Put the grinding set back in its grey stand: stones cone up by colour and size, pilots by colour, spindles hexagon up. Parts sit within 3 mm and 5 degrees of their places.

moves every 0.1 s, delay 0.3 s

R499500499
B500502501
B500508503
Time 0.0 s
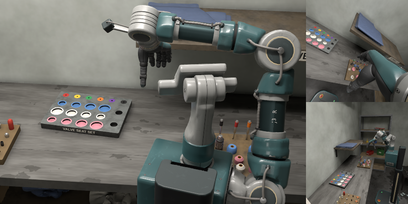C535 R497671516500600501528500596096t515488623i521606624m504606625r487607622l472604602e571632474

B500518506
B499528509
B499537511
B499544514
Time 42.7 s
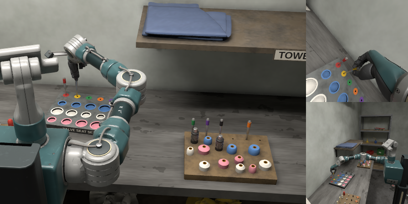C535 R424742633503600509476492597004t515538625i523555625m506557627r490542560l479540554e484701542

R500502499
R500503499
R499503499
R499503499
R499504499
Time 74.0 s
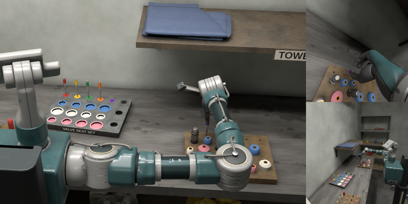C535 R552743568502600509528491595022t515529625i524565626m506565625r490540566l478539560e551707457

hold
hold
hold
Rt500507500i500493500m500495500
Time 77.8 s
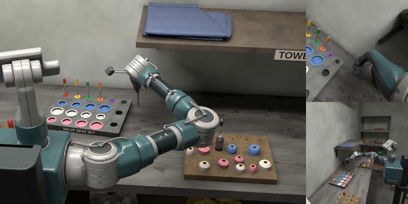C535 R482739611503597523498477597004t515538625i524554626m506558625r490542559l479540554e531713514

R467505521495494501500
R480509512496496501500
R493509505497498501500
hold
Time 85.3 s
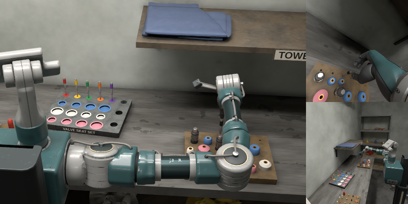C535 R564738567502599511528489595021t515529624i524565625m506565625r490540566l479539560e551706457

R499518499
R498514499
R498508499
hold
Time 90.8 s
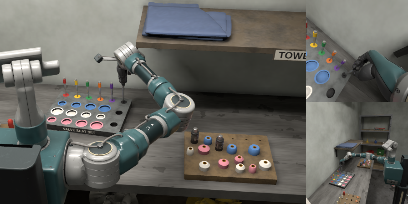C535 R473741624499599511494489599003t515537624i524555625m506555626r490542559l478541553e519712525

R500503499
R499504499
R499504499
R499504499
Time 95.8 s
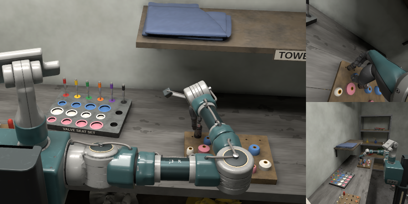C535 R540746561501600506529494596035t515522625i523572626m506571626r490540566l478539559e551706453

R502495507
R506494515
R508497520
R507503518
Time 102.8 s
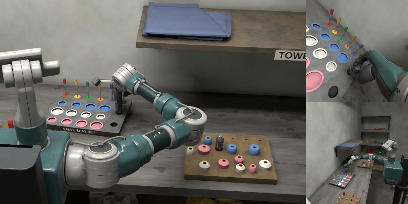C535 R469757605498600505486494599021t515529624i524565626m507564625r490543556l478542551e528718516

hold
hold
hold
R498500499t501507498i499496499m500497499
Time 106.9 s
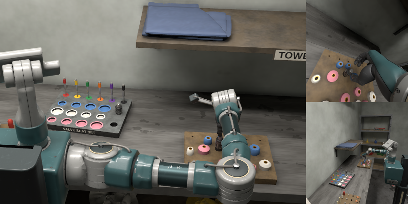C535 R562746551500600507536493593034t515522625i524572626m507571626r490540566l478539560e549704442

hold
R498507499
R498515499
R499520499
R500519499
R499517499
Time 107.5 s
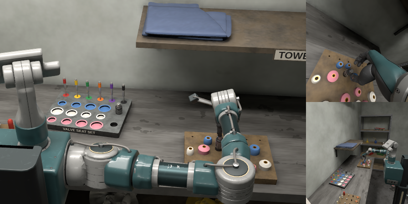C535 R562746551501600507536493593034t515522625i524572626m507571626r490540566l478539560e549704442

R499514499
R498508499
R499503499
hold
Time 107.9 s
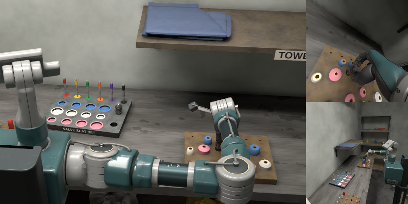C535 R562755551501600507536494593034t515522625i524572626m507571626r490540566l478539560e549704442

hold
Rt500503500i500495500m499496500
Rt500506500i500493500m499494500
Ri500493500m500494500
Rt500505500i500495500m500494500
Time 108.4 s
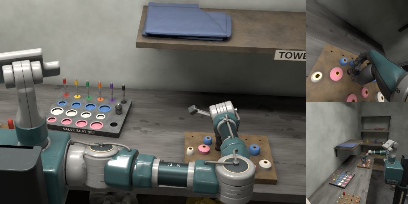C535 R562757551501600507536494593034t515523625i524572626m507571626r490540566l478539560e549703442

Rt501503499i499496499m500498499
Rt501511497i499493498m500495497r500500498l501501498
Rt502518494i498490497m500492496r500500497
Ri499491497l501500497
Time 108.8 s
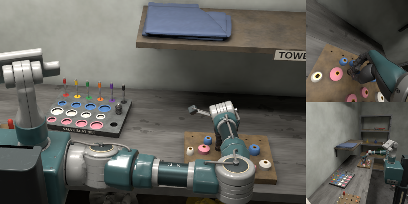C535 R562757551501600507536493593023t515527625i524565626m506565626r490540566l478539560e549703442

Rt502518495i499490497m499492497r500500497l501500497
Rt502518495m499491497r500500497
Ri498489497r500500497l500500498
R498497499t502517495i498490497m500493497r500500497l500500498
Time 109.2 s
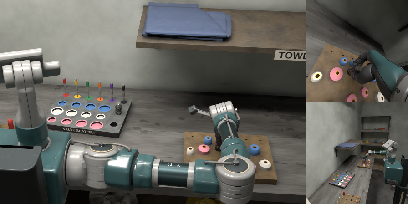C535 R562757551501600507536494593021t515529624i524564626m506564625r490540563l479539558e549703442

R496488500
R492478502t501515496i498491497m500494498r500501497l500501498
R480473507500497500500t501514496m500495498l500501498
R466476511500495500500
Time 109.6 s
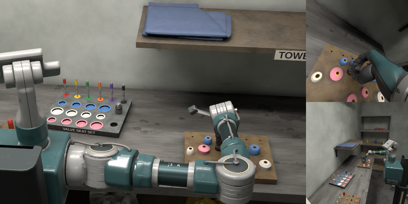C535 R562757551501600507536494593020t515529624i524564626m506563625r490540560l479539554e549703442

R454484515500493499500r500501499l500501499
R449493517500492499500l500501499
R446499518500492500500r499501499
R446500517500492501500
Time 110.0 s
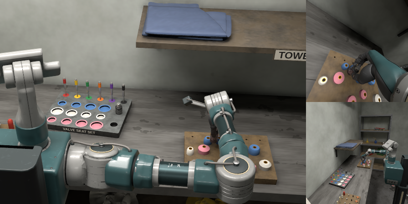C535 R552747554500600507532494595020t515528624i524564626m506563625r490541557l479541552e550704446

R447500517500492501500
R447500517500492500500r500502499
R447500518500492500500
R446500518500491500500e497506538
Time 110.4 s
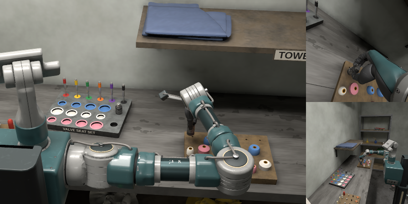C535 R531747562500600506521494598020t515529624i524564626m506563625r490542556l478541551e551707457

R446500517500491501500e494504540
R446500517500492500500e492503541
R447501517500492500500e489507542
R447500517501492500500e487507541
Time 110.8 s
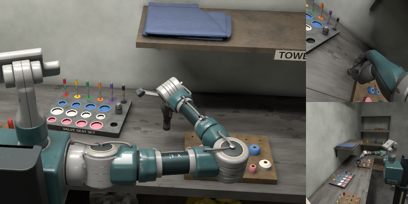C535 R509747570499600506509494599020t515529624i524564626m506563625r490543556l478541551e550710474

R447500517500492501500e484506542
R447500517500492500500
R450503516500493500500
R454506514501493500500
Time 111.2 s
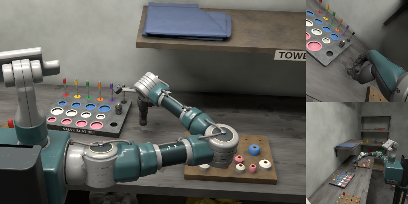C535 R488748577499600506497494600020t515529624i524564626m506563625r490543556l478541551e544713491

R467511510501495501500
R479513506500497501500
R491509502500499500500
hold
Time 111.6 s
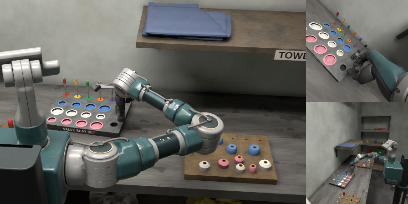C535 R470750584498600505488495599020t515529624i524564626m506563625r490543556l478541551e538715504

hold
hold
R499502499
R499504499
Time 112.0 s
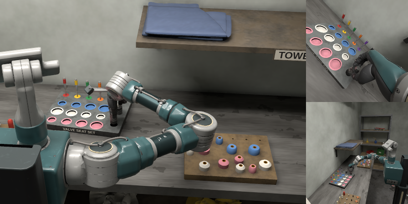C535 R465753586498600505486495599020t515529624i524564626m506563625r490543556l478541551e535717507

R499505499
R499505499
R499505499
R499504499
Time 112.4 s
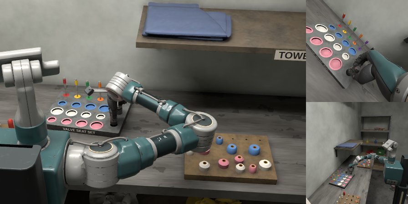C535 R465754586498600505486494599020t515529624i524564626m506563625r490543556l478541551e535718507

hold
R499500499
hold
hold
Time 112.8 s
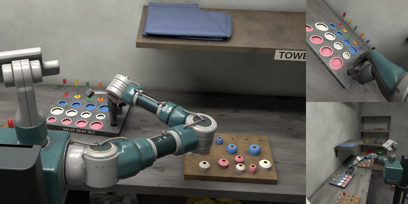C535 R465757586498600505486494599020t515529624i524564626m506563625r490543556l478541551e535719507

R499501499
R499504499
R499506499
R499505499
R499503499
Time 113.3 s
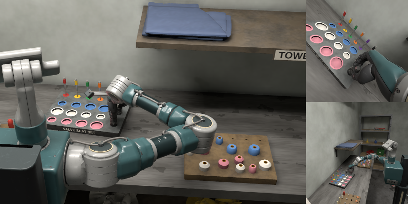C535 R465758586498600505486494599020t515529624i524564626m506563625r490543556l478541551e535719507

Rm501496499
hold
hold
R499499499t501507498i499495499m500497499
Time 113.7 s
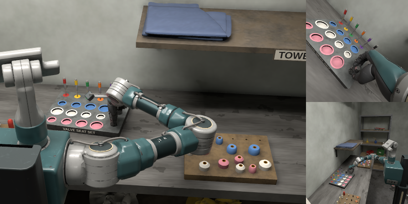C535 R465760586498600505486495599020t515529624i524564626m506563625r490543556l478541551e535720507

R499500499t501500500i500499500m499500500
Rt500499500i500501500m499501500
Rt500499500i500502500m500502500
Rt500499500i500502500m500502500
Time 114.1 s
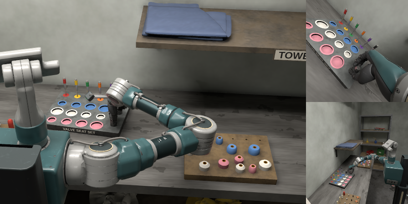C535 R465760586498600505486494599021t514528624i524564626m507564625r490543556l478541551e535720507

Rt500498500i500503500m500503500
Rt500495500i500506500m500505500r500498504l500499501
R499499499i499505500r500499503l501498505
R499498499t500498500r500498507l500499504
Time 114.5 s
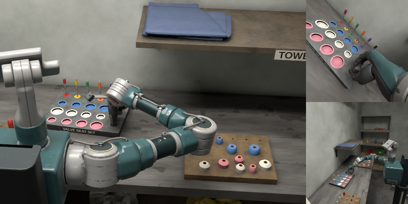C535 R465760586498600505486494599027t515526624i524567626m506567626r490543556l478541551e535720507

R499495499r500499504l500499503
R500487498r500500504l500500502
R504479496500501500500r500500502
R516475490500503500500r500500502l501500502e511485487
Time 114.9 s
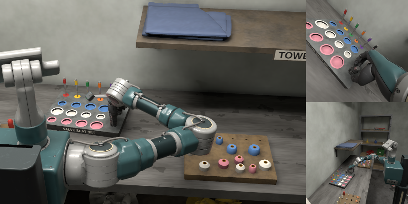C535 R465759586498600505486494599035t515522624i523572626m506571626r490541562l478540555e535720507

R529476483500505500500r500500502
R539484476500507500500r500500502l500500502
R544493473499508500500r500499501l500500502
R546500472499508499500r500499501
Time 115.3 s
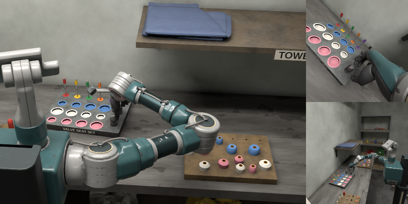C535 R471751582498600505489494599034t515522624i523572626m506571626r490541564l479539558e539715502

R547502472499508499500
R547503471500508499500
R547503471500509500500
R547502472500509500500
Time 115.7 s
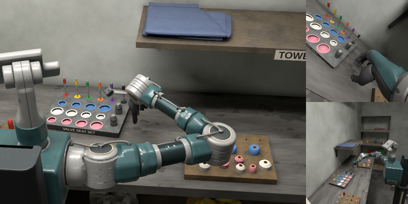C535 R488749572499600505499495600034t515522624i523572626m506571626r490540566l478539559e546713488

R547502472499509500500
R547502472499508499500
R546502472499508499500
R545502473499508500500
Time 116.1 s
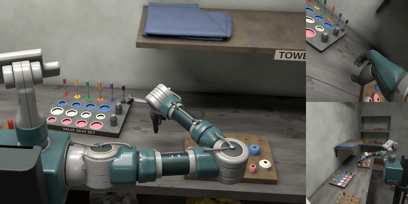C535 R510751559499600505513495599034t515522624i523572626m506571626r490540566l478539559e551709461

R542503474500508500500
R533503479500506500500
R523502485500504499500
R511501493
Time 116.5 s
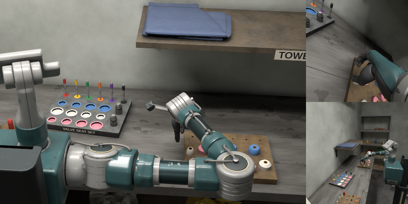C535 R529752548499600505525496597034t515522624i523572626m506571626r490540566l478539559e549704443

hold
R499500500
hold
hold
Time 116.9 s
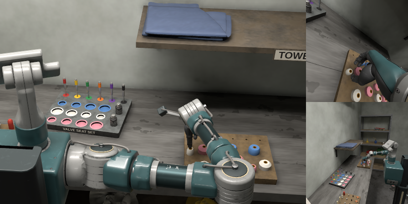C535 R535753544500600505528495596034t515522624i523572626m506571626r490540566l478539559e548702438

hold
R498499500500501500500
hold
R498500500500500500500
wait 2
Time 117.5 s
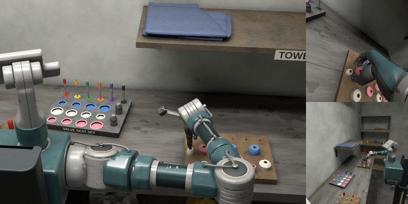C535 R535753545500600505529496596034t515522624i523572626m506571626r490540566l478539559e548702438

hold
R499506499
R499514499
R499519499
R499518500
R499516500
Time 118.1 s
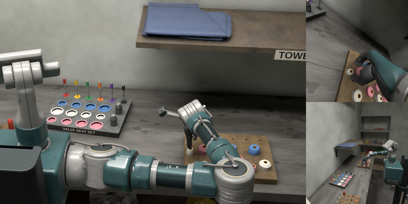C535 R535755545500600505529496596034t515522624i523572626m506571626r490540566l478539559e548702438

R499513499
R499508499
hold
hold
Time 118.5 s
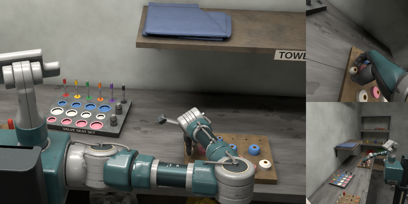C535 R535763545500600504529496596034t515522624i523572626m506571626r490540566l478539559e548702439

hold
Rt500505500i500493500m500494500
hold
Rt500505500i500493499m500494499
Rt500504500i500495499m500495499
Rt500504500
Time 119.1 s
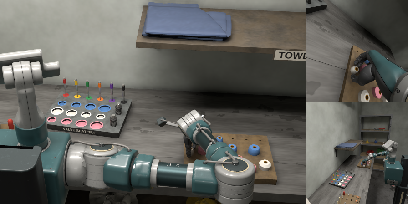C535 R535764545500600505529496596029t515524624i523569626m506568626r490540566l478539559e548702439

Rm500499500
Rt501509498i499496499m500497499r500500498l501500498
Rt502516495i499493498m500494497r500500497
Ri499492498l501500497
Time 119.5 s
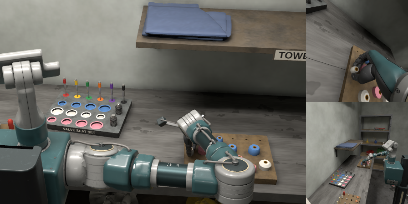C535 R535764545500600505529496596021t515527625i524564625m506563625r490540566l478539559e548702439

Rt501516495i499490497m500492497r500500497
Rr500500497l501500498
Rr500500497l500500498
Rr500500497l500500498
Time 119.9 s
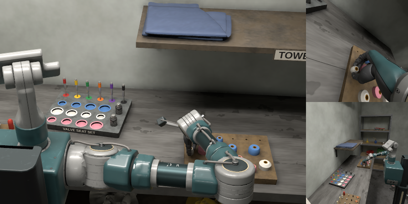C535 R535764545500600505529496596019t515530624i524564625m506563625r490540564l479539557e548702439

R497494501
R494484503500499500500t502514496r500501497l500501498
R484477509500498500500l500501498
R471477517500496500500l500501498
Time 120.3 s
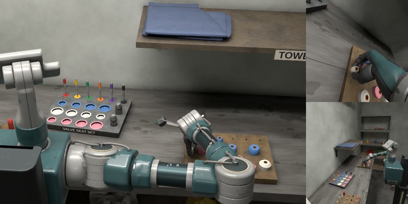C535 R535764545500600505529496596018t515530624i524563625m506563625r490540560l479540555e548702439

R459482524500494500500t501514496m500493498r500501498
R454489528500493500500l500501499
R451493530500493500500
R451495530500493500500r499502499e501512552
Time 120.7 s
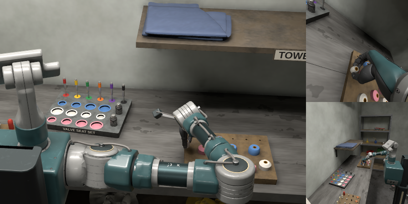C535 R527755550500600505525496597018t515530624i524563625m506562625r490541557l478541552e550705448

R451494530500493500500t501513497i498492498e497509552
R451494529501493500500m500494498e492507552
R450495529501493500500t501512497
R451494529501493500500i499493498m500495498
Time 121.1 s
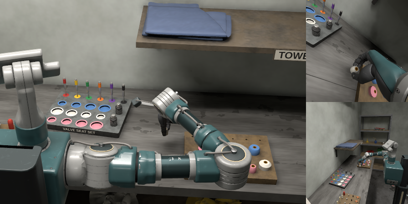C535 R510753561499600504516496599018t515530624i524563625m506562625r490542556l478542551e551709464

R451494529500492500500t501511497i499494498m500496498
R451494529500492500500t501510497
R451494529500493500500t501509497e475502548
R451494529501493500500e473500545
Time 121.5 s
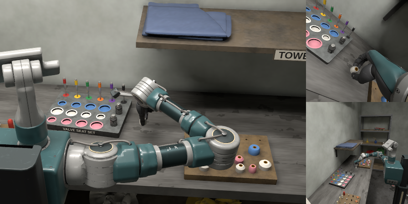C535 R491750573499600504506496600019t515529625i524563626m506562625r490543556l478542551e546713486

R452496528501493500500t501512497m500495498e469500543
R453499528501493500500t501515496i499493498m500494498
R458508525500494500500t501517495i499492497
R466521519500495500500m499493497
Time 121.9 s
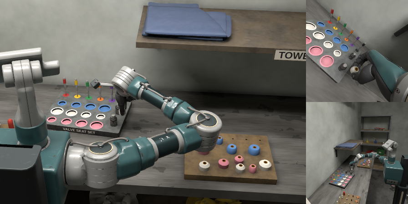C535 R468748587499600504494496600019t515528624i524563625m506562625r490543556l478542551e533714511

R477527512t502516496
R488527506501498501500
R495519501
R499510499
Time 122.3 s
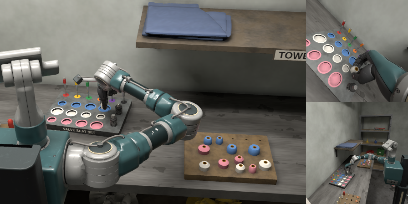C535 R454751596499600503487497599019t515529624i524563625m506562625r490543556l478542551e524716520

R499501499
hold
hold
R499502499t501514496i499492498m500494498
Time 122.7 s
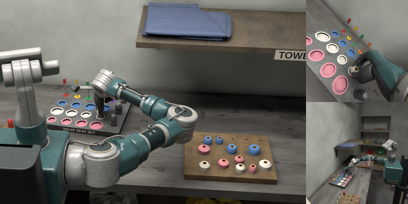C535 R451760598498600504485496599018t515529624i524563625m506562625r490543556l478542551e522721521

R499505500
R499506500
R499506499
R499505499t501513496
R500505499
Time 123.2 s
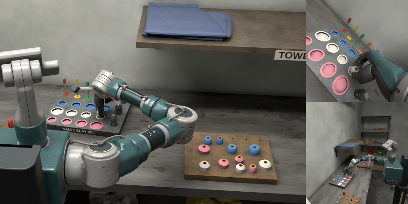C535 R451761599498600504485496599018t515529624i524563625m506562625r490543556l478542551e522722521

Rt501512497i498493498m500495498
R499502499
hold
hold
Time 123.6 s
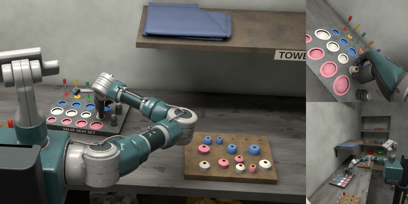C535 R451763598498600504485496599018t515529624i524562625m506562625r490543556l478542551e522723521

Rt501510498i499495499m500496499
R499500499t500503499i500498499m500499499
Rt500499500i500501500m500501500
Rt500498500i500501500m500501500
